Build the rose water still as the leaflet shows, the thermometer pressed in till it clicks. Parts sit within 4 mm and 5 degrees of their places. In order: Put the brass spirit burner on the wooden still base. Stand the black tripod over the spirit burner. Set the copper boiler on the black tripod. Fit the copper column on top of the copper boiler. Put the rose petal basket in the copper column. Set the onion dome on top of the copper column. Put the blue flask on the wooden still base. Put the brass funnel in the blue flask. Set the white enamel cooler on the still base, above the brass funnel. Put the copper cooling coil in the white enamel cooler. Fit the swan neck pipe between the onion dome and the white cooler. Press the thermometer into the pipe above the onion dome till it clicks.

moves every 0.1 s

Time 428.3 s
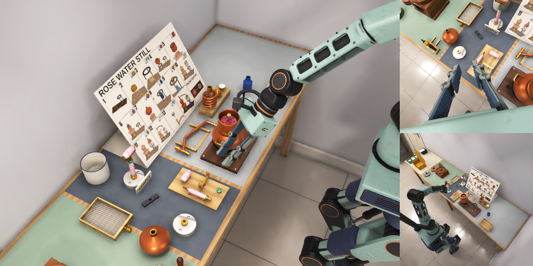C547 R518728442446582480466500594030e620612446

hold
R499500499
R496502497
R491504493
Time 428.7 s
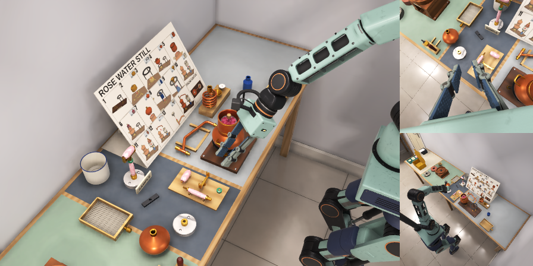C547 R516728441446582480466500594030e619612446

R483508486
R476511480501500499500
R467514473
R463516469500500499500
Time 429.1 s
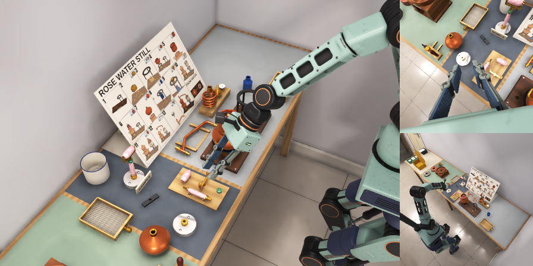C547 R507733434447582481465500594030e609617442

R461518468500501499500
R459518467
R460518467501500499500
R460519468
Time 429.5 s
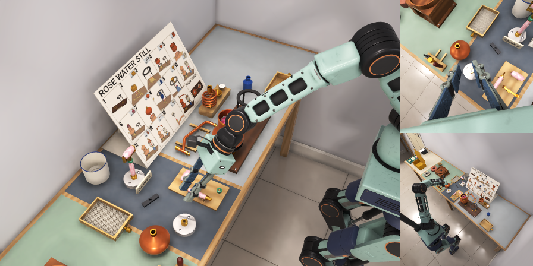C547 R487741418449584482466500594030e594627431

R460521468
R463521471500501500500
R468521475
R475520481500500500500
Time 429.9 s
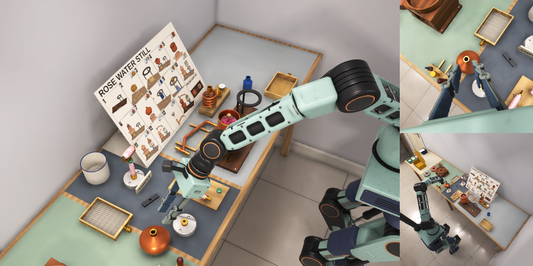C547 R472751406450585482466500594030e582642419

R483517490
R490513496
hold
R499502500
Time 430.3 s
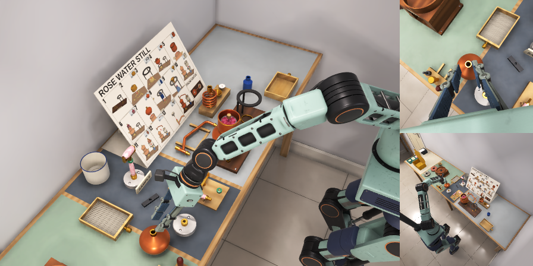C547 R468755405450585482466500594030e577649417

hold
hold
R498504500500500500514
R496509500
R493516500
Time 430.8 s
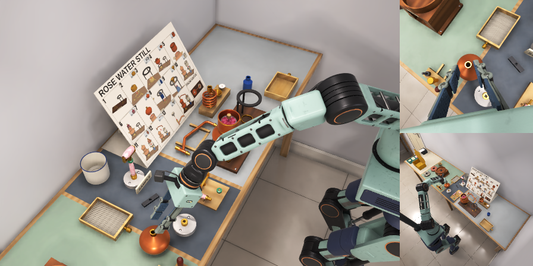C547 R467757405450585482466500594042e576651417

R491520499
R491521499
R492518498
R495512498
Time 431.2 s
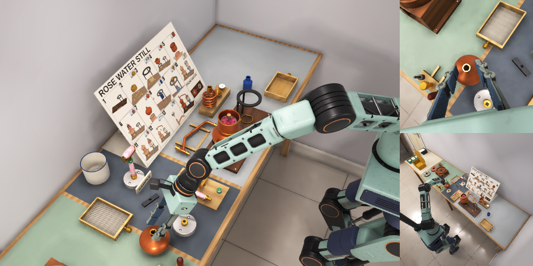C547 R464765404450585482466500594044e572658417

R497508499
R498504499
hold
hold
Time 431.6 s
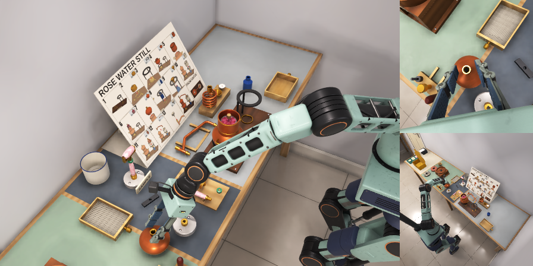C547 R463768404450585482467500594044e571660417

hold
R500500500501500500466
hold
R500500500
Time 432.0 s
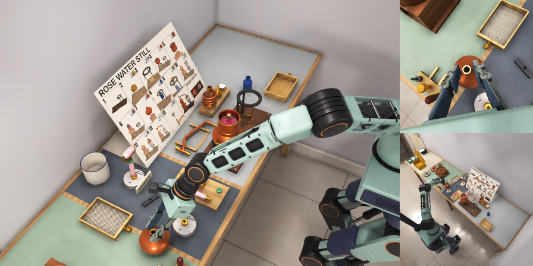C547 R463768404450585483466499594027e571660416

hold
hold
hold
hold
R500495500
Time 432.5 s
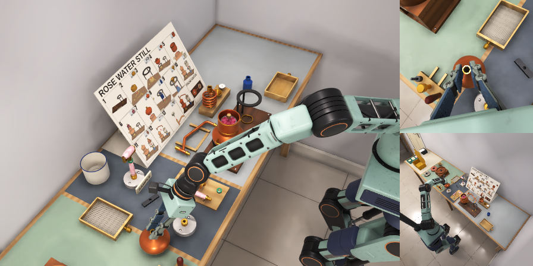C547 R463768404450585483466499594019e571660417

R501489501
R503480506
R507475512500501500500
R514470523499502500500
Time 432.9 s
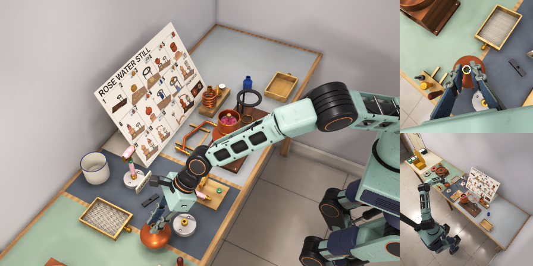C547 R464762405450585483467499594019e574655417

R520470531499502500500
R523470536500503500500
R525471539500504499500
R525473539500503499500
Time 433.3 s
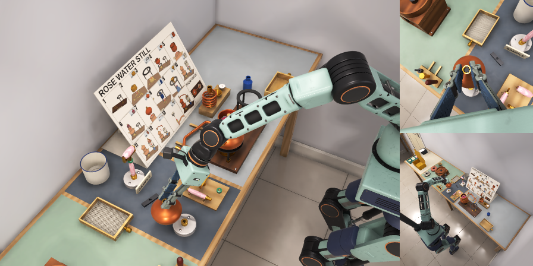C547 R474748420449585485471500596019e582640425

R525473542500504500500
R525473541500504500500
R525473540500505499500
R524473541501506499500
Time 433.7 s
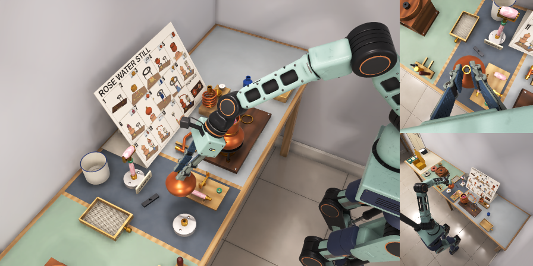C547 R484738436448584487476500597019e593628434

R523473541501507500500
R523472541500508500500
R523472541500509500500
R523473541500512500500
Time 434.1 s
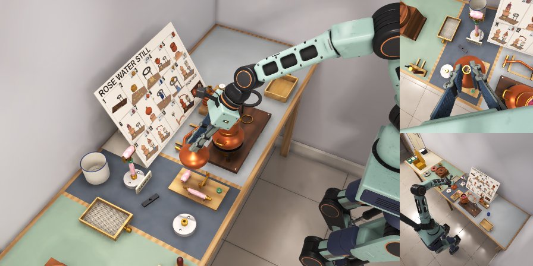C547 R496725455447584494489500599019e604619438

R523474542500514500500
R526479543500514500500
R528485544500513500500
R530490545500512500500
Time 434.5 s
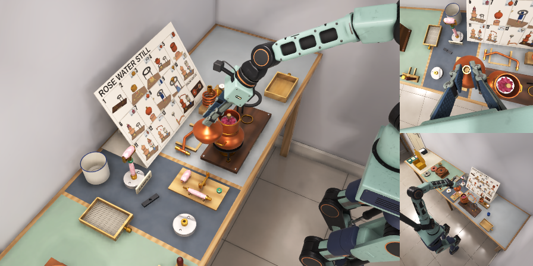C547 R505717471446584503506500600019e615614440

R531493545500510500500
R529496541501507500500
R527497537501505500500
R521500528500504500500
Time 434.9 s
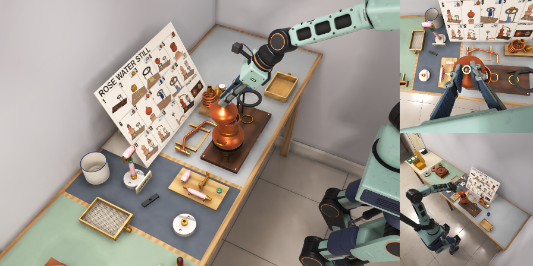C547 R520714491447584511520500598019e622611445

R515502520500503500500
R507505510
R502507503
R500506500
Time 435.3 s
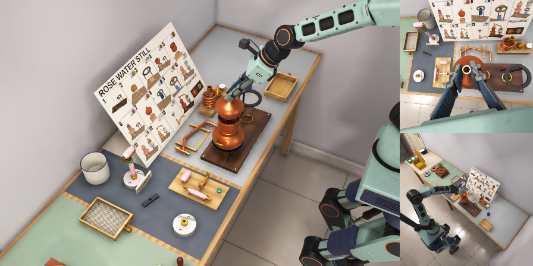C547 R524716496447584512522500597019e623611447

R500502500
hold
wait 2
R500501499
R500503499
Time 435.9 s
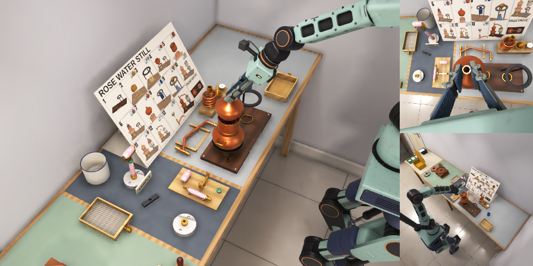C547 R524717496447584512522500598019e623611447

R500504499500501499500
R500504499
R500504499
R500505499
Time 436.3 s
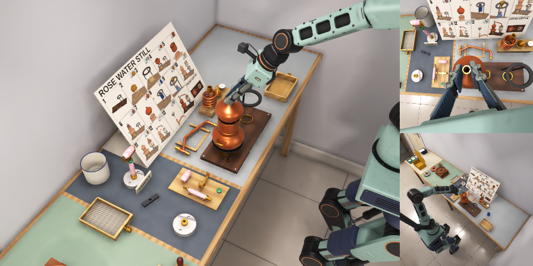C547 R524719496448585513523500597019e621612446

R500505499
R500505500
R501505500
R500505500
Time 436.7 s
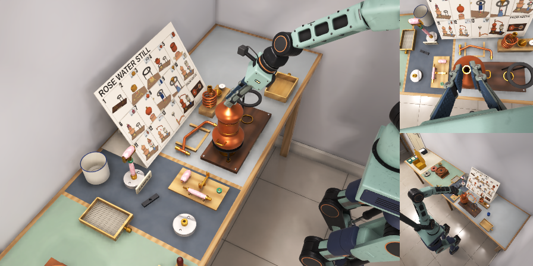C547 R524721496448585512523500597019e620612447

R500503500
R500502500
hold
hold
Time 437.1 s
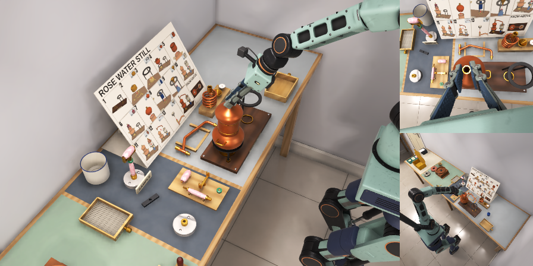C547 R524723496448584513523500597019e619612447

R501502500500500500540
R501502500500500500540
R501501500500500500540
R499500500500500500536
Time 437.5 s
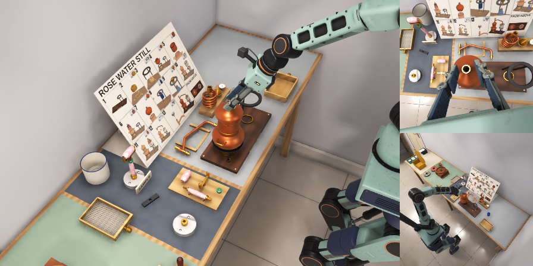C547 R524723496448585513523500597047e619612447

hold
hold
R501499500
R502495499
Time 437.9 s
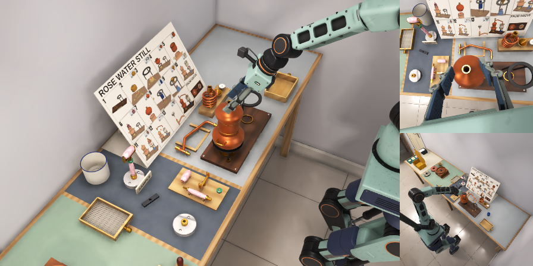C547 R524723496448585513523500597064e619612447

R504490499
R506487500
R509487503
R515489511
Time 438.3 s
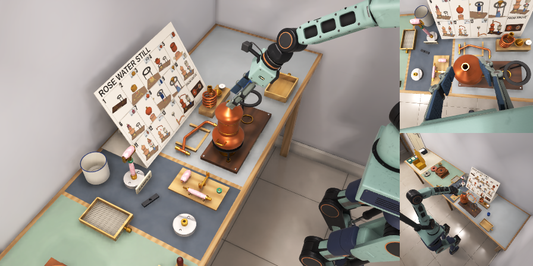C547 R527717496448584513523500597064e624611447

R521491518
R528494528500501500500
R532497536
R532503541500502501500
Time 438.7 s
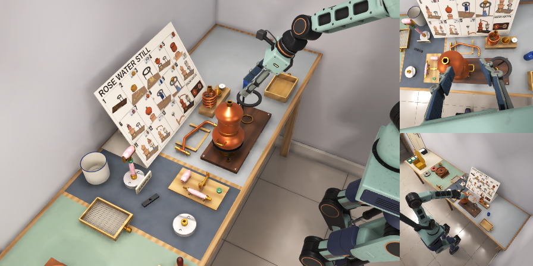C547 R538715507448584513524500597064e631609451

R529508544501503502500
R524514544501504502500
R521519546502506502500
R516523547502507503500e468510515
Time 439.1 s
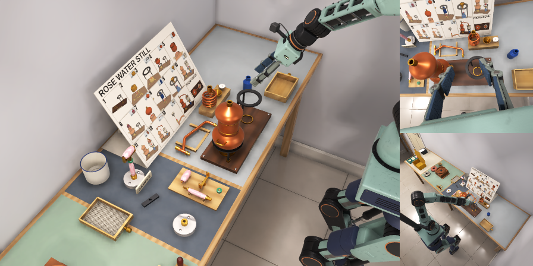C547 R550722528446582518531500595064e626611455

R512526546502507504500e465513519
R508528544503508504500e466516524
R508529544503509505500e468518527
R507528544503509505500
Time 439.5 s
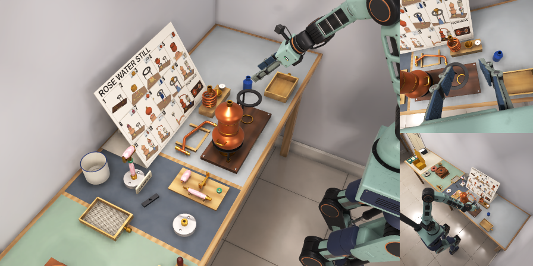C547 R554733545443578526541500591064e611618466

R507528544503510505500
R508529543503510505500
R509529543503509505500
R509529542503508504500
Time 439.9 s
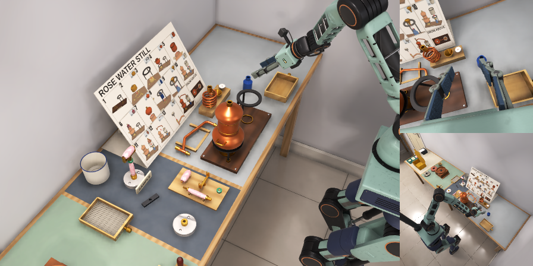C547 R558747567442572538555500584064e599629480

R507531539502507504500e477535531
R502531529501504503500
R498529520501502501500
R495522511
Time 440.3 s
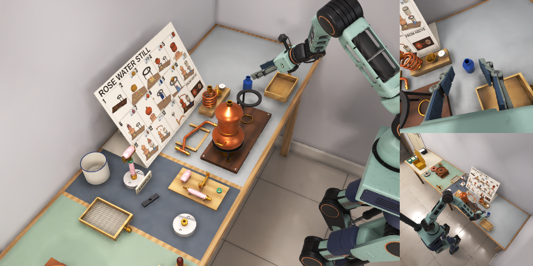C547 R560760579442570542559500581064e592643492

R495514505
R497506501
hold
R499500499
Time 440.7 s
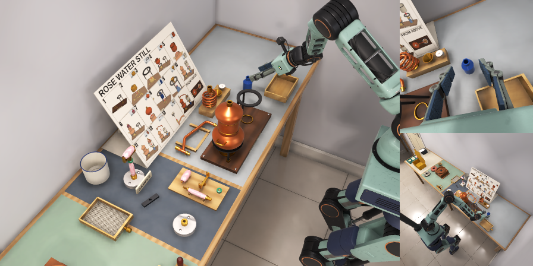C547 R559762580442570542559500581064e590646494

hold
hold
hold
R498504501
R496510503500501501500
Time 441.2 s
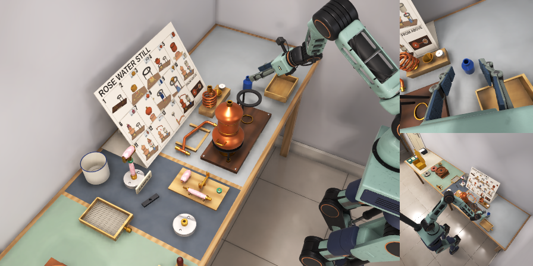C547 R558762580442570542559500581064e590647494

R493518505
R491523506
R489527507
R489527507
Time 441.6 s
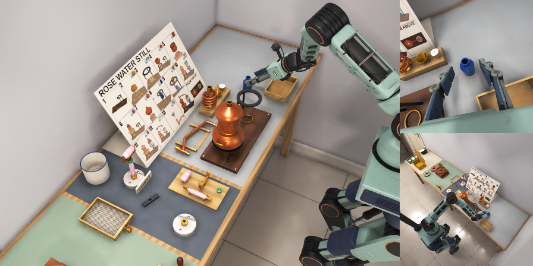C547 R554772582442569543560501580064e586655498

R491524506e490524506
R493520504
R495515503
R497509503
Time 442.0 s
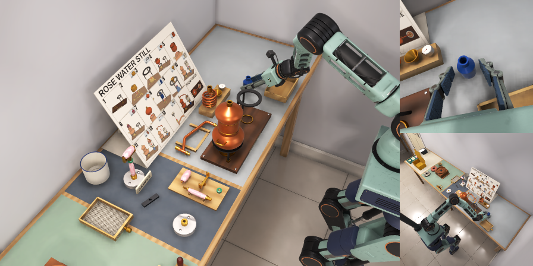C547 R551781584442569543560501580064e583664500

R499504501
hold
R500500500
hold
R500500500501500500466
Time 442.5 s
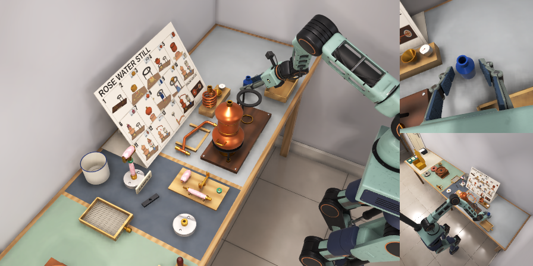C547 R551782585442569543560500580064e583665501

R500500500
R500500500500500500500
hold
hold
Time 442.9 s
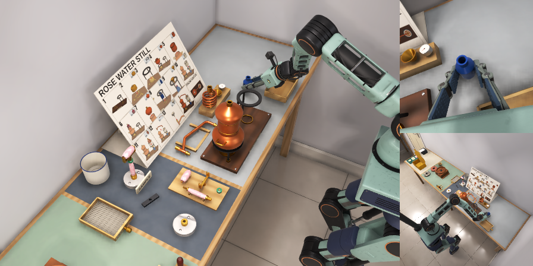C547 R551782585442569543560500580038e583665501

hold
hold
R500495500
R500491499
R502487494500499500500
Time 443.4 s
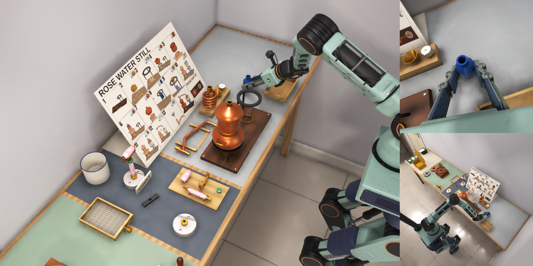C547 R551780585442569543560500580038e583663500

R505484487500498500500
R512481477500495500500
R518481469500493500500
R525484464500491500500e509478492
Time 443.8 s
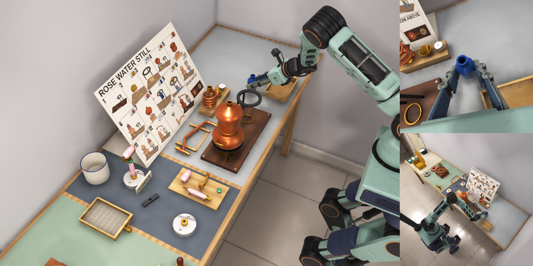C547 R556773575440569540555500584038e586654496

R529490462499489500500e509484496
R527496456499489500500
R520500453499490500500
R510503449500493500500
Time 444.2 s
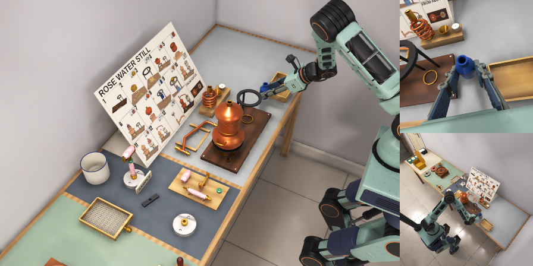C547 R566770557435569530542500591038e589648494

R502502448500495500500
R497501451500496500500
R494500454499496500500e492493480
R493501465
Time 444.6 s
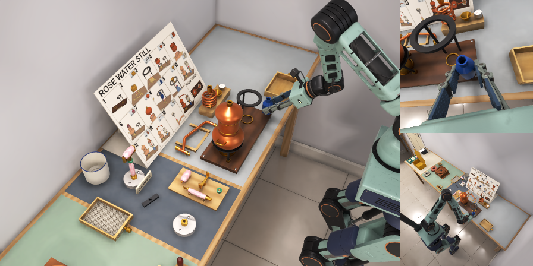C547 R565770536433569527537500593038e586644486

R491501474
R489501488
R486503499500499500500
R480505505
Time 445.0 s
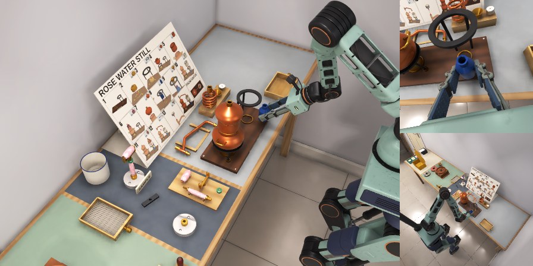C547 R560771529432569525535500594038e584644482

R476506508
R475506509
R477506508
R482505507
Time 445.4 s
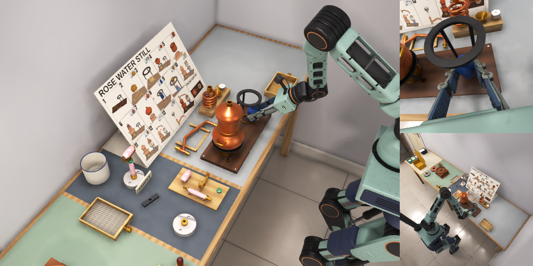C547 R550774533432569525535500594038e581646481

R487503505
R494501502
hold
hold
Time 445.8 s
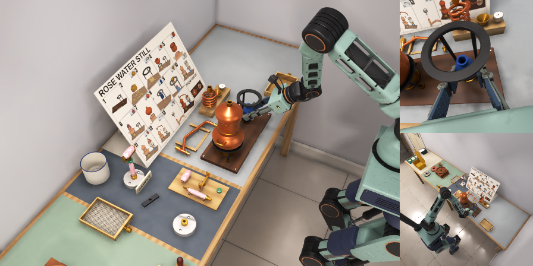C547 R547775535432569525535500594038e581647481

hold
R500500500
R500501500
R499503499
R499505499
R500505499
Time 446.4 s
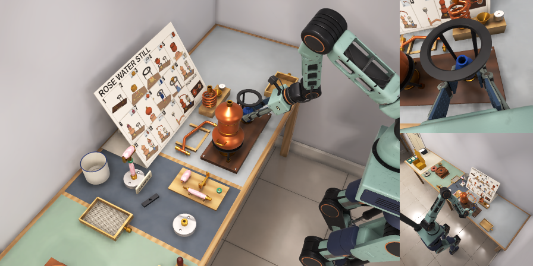C547 R546776534432569525535500594038e580649481

R500505500
R500505500
R500504500
R500503500
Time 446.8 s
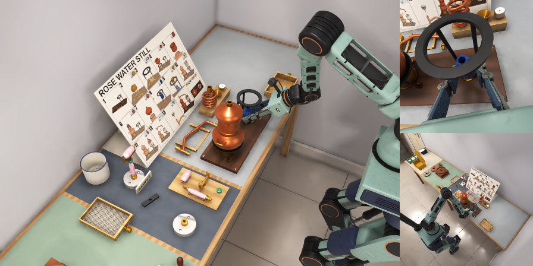C547 R546778534432569525535500594038e579650482

hold
R500500500
hold
hold
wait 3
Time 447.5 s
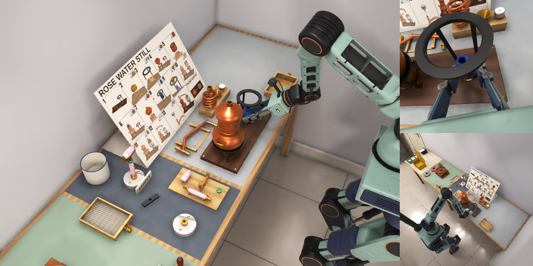C547 R546778534432569525535500594038e579650482

R500500500500500500521
hold
hold
hold
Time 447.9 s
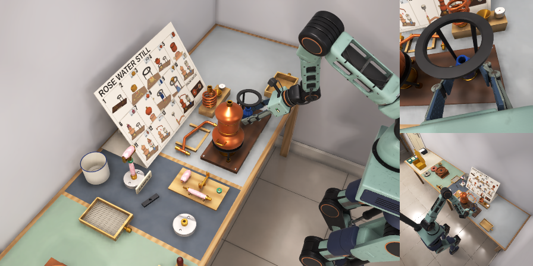C547 R546778534432569525535500594059e579650482

hold
R503497500
R507494498
R512488496
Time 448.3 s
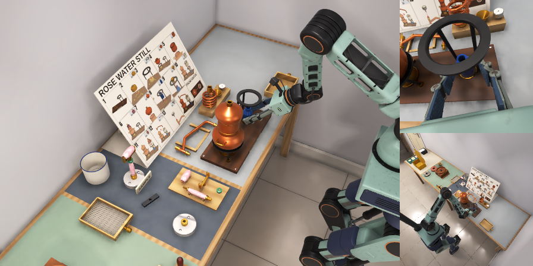C547 R548777534432569525535500594059e580649481

R516484494
R518482494
R518481494
R518481494
